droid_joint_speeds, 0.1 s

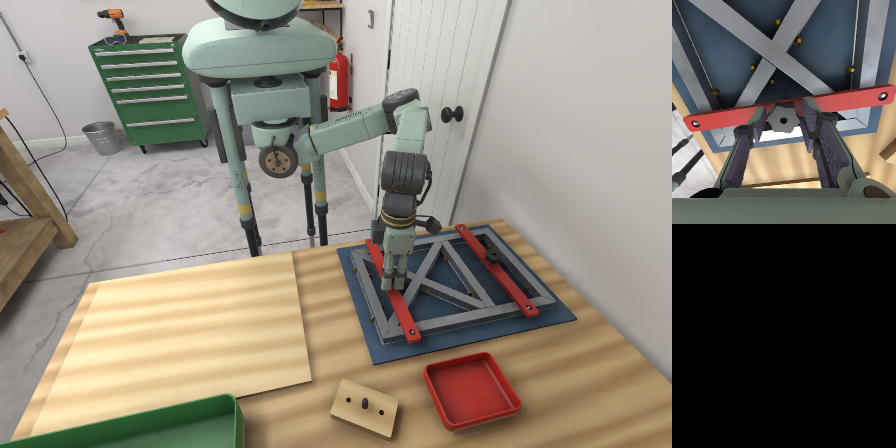R joints -76 110 82 105 69 92 -108, 668 160 913, 0 0 -100, 97 -23 0, 44. Torso joints 590. Base. Camera 1090 -77 1428, -75 21 -63, 28 96 -2

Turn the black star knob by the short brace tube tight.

[-0.02, 0.11, 0.06, 0.00, -0.08, -0.08, -0.80, 0.76, -0.002, 0.000, 0.000, 0.00]
